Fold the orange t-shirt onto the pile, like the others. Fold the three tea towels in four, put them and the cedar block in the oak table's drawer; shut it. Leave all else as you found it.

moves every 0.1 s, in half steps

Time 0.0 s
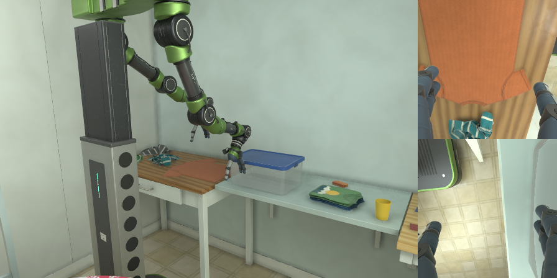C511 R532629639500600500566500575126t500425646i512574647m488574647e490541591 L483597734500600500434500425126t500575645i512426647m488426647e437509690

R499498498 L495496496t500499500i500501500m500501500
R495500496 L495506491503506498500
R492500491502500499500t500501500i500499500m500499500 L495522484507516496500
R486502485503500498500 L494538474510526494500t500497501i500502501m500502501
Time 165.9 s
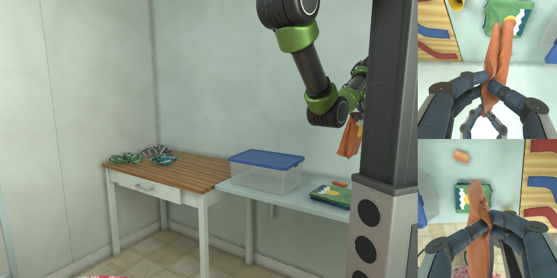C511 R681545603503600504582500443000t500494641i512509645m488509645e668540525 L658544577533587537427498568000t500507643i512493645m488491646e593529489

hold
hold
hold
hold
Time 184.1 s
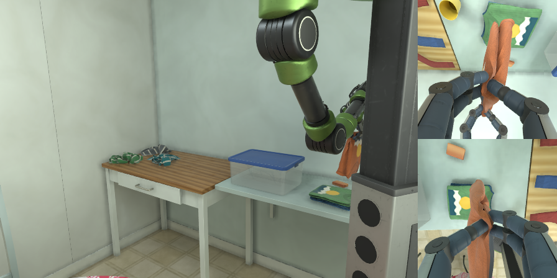C511 R681569603503600504582500443000t500494641i512509645m488509645e668563525 L658568577533587538427498568000t500507643i512493645m488491646e593551489

R501550497e502552503 L498550497e501552502
R501550497e502552503 L500550496e502552503
R498550497e501554502 L500550496e502552503
R498550497e501554502 L500550496e502552503
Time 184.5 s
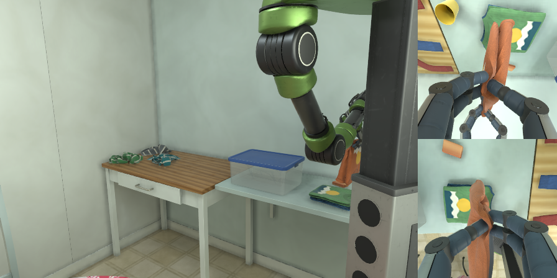C511 R681577603503600504582500443000t500494641i512509645m488509645e668571525 L658577576533587537427498568000t500507643i512493645m488491646e593560489

R498546497e502552503 L498548497e502552503
R498538497e503550510 L498538497e505548504
R499524498e502534508 L499524498e505534504
hold
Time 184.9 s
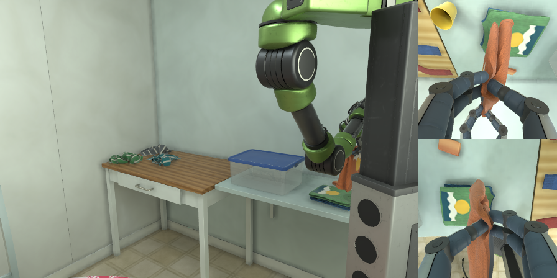C511 R681584603503600504582500442000t500494641i512509645m488509645e668580525 L658584576533587537427498568000t500507643i512493645m488491646e593568489

L499502498
hold
hold
R497500488500504500500 L498500485497498490500
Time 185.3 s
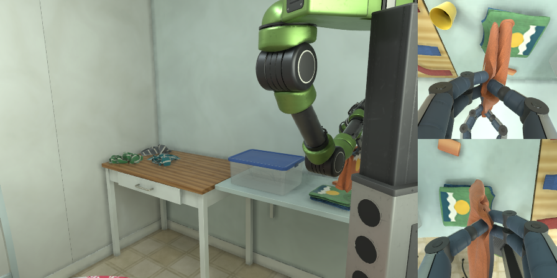C511 R681585603503600504582500443000t500494641i512509645m488509645e668580526 L658584576533587538427498568000t500507643i512493645m488491646e593569489

R497500476500510500500 L499500475492498484500
R498500469501514502500 L498500466490496476500
R498498466503516501500 L499498463489496474500
R501498467503516501500i500481491 L500498465488496472500
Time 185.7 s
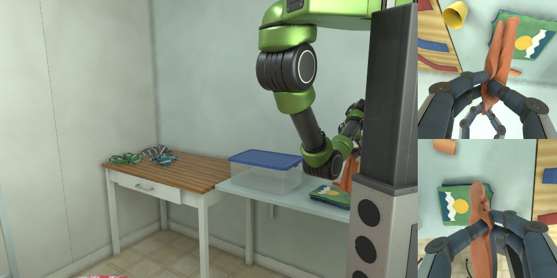C511 R681585599503600504578500437000t500494641i512509645m488509645e667582522 L658584572542584534426510567000t500507643i512493645m488491646e590572487

R503498466500514500500 L503500466487498475500
R507502465500510500500t500520488 L507502465489498478500
R511504463 L511504463490500483500
R514508461 L514508461490500487500
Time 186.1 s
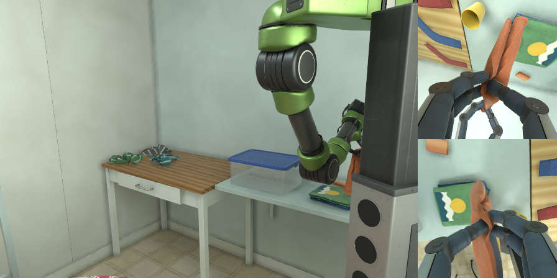C511 R682585594503600504574501432000t500494641i512509645m488509645e666584518 L659585567552580530427523564000t500507643i512493645m488491646e587574485

R515508463 L514510461492500491500
R513512467 L513512467492500491500
R511514475 L508514474492500491500
R506516483 L503516486
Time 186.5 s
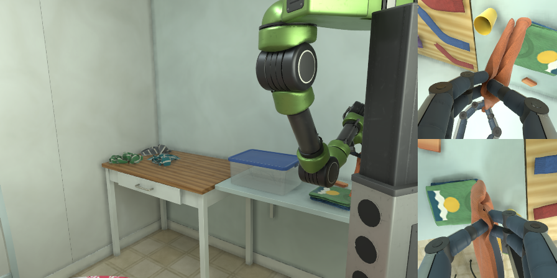C511 R684587589503600504574501432000t500494641i512509645m488509645e666585513 L662586562556579526428530563000t500507643i512493645m488491646e586576483

R502518492 L500518493
R500520496 L500520496
R499522498 L498522497
R498520497 L498522497
